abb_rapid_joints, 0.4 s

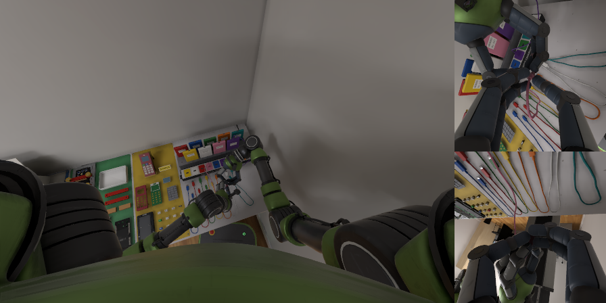R joints -17 7 82 66 -103 123, 346 18 148, -62 22 -75, 1 -96 -29, 0, tips 0 -9 130, 12 6 129, -12 11 131. L joints -50 -29 125 7 -71 73, 326 23 164, 73 -5 -69, -59 -56 -59, 1, tips 0 12 146, 12 -9 146, -12 -5 146. Torso joints 816. Base. Head 3 62. Camera 97 4 953, 47 2 -88, 5 -100 0
T_ROB_R: MoveAbsJ [-16.7,6.5,82.5,66.1,-103.2,123.1], vmax, fine, tool0;
T_ROB_R: g_MoveTo 0.0;
T_ROB_R: Set_thumb [0.0,-8.8,130.3];
T_ROB_R: Set_index [11.5,5.8,129.1];
T_ROB_R: Set_middle [-11.5,10.7,131.4];
T_ROB_L: MoveAbsJ [-50.3,-29.3,124.9,6.8,-70.9,72.9], vmax, fine, tool0;
T_ROB_L: g_MoveTo 1.4;
T_ROB_L: Set_thumb [0.0,11.6,146.0];
T_ROB_L: Set_index [11.5,-9.2,146.5];
T_ROB_L: Set_middle [-11.5,-4.6,146.3];
Set_torso [815.8];
Set_base [0.0,0.0,0.0];
Set_head [2.8,61.9];

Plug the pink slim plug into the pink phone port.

T_ROB_R: MoveAbsJ [-16.6,6.5,82.6,66.1,-103.2,123.1], vmax, fine, tool0;
T_ROB_R: g_MoveTo 6.2;
T_ROB_R: Set_thumb [0.0,-13.0,130.2];
T_ROB_R: Set_index [11.5,9.8,129.1];
T_ROB_R: Set_middle [-11.5,14.7,131.4];
T_ROB_L: MoveAbsJ [-50.1,-29.2,124.8,7.0,-71.1,72.7], vmax, fine, tool0;
T_ROB_L: g_MoveTo 0.1;
T_ROB_L: Set_thumb [0.0,-11.0,134.0];
T_ROB_L: Set_index [11.5,7.1,138.9];
T_ROB_L: Set_middle [-11.5,11.7,138.4];
Set_head [2.7,61.8];
